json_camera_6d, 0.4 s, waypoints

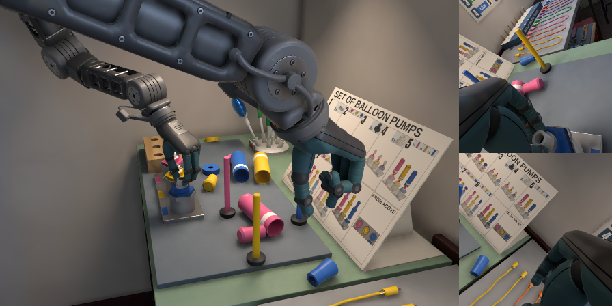R 122 67 540, 0 92 39, 85 -20 48, 14, tips 15 26 124, 15 68 125, 7 43 74, -10 40 66. L -111 59 950, 4 92 39, -81 -20 55, 11, tips 15 -32 124, 23 -60 125, 7 -56 125, -10 -43 55. Base. Camera 1285, -1 -92 -38
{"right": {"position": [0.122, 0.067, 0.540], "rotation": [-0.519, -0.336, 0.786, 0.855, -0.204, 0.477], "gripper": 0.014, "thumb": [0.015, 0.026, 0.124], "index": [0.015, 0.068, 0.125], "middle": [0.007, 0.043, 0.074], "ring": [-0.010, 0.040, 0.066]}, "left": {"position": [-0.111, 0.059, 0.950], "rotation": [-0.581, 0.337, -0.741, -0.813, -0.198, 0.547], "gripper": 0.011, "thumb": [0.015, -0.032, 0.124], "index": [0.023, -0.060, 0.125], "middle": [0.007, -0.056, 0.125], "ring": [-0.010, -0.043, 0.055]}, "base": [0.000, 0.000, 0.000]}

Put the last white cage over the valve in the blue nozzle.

{"right": {"position": [0.122, 0.067, 0.540], "rotation": [-0.519, -0.336, 0.786, 0.855, -0.204, 0.477], "gripper": 0.014, "thumb": [0.015, 0.026, 0.124], "index": [0.015, 0.068, 0.125], "middle": [0.006, 0.043, 0.074], "ring": [-0.010, 0.040, 0.066]}, "left": {"position": [-0.112, 0.061, 0.950], "rotation": [-0.580, 0.337, -0.741, -0.813, -0.198, 0.547], "gripper": 0.000, "thumb": [0.016, -0.039, 0.122], "index": [0.023, -0.056, 0.124], "middle": [0.006, -0.053, 0.124], "ring": [-0.010, -0.042, 0.056]}, "base": [0.000, 0.000, 0.000]}
